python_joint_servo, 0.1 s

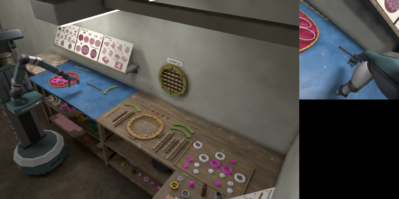R joints -74 22 115 7 0, 194 528 100, 0 0 -100, 27 96 0, 81, tips 15 -1 124, 24 95 125, 7 95 126. Torso joints 514. Base. Camera 2090 -651 1393, -47 65 -59, 81 58 -1
arm.servo_j([-1.294, 0.377, 2.003, 0.118, 0.002])
arm.gripper.move(0.081)
arm.move_thumb(0.015, -0.001, 0.124)
arm.move_index(0.024, 0.095, 0.125)
arm.move_middle(0.007, 0.095, 0.126)
torso.move(0.514)
base.move(0.000, 0.000, 0.000)

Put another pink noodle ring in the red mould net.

arm.servo_j([-1.292, 0.378, 2.003, 0.119, 0.001])
arm.gripper.move(0.080)
arm.move_index(0.024, 0.094, 0.125)
base.move(0.025, 0.000, -0.001)
